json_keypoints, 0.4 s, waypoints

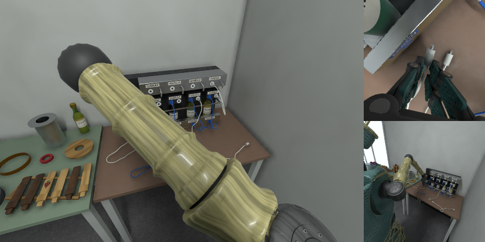R 880 -347 72, 6 -7 -100, -100 -6 -6, 14. Base. Head -42 37. Camera 115 -59 762, 59 -53 -60, -67 -74 0
{"arm": {"points": [872.6, -338.6, 191.7, 897.1, -345.9, 73.3, 863.5, -348.0, 71.3]}, "base": [0.0, 0.0, 0.000], "head": [-0.734, 0.646]}

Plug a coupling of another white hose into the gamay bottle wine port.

{"arm": {"points": [807.7, -327.3, 332.3, 804.7, -340.3, 212.7, 787.3, -349.7, 215.8]}, "head": [-0.732, 0.646]}
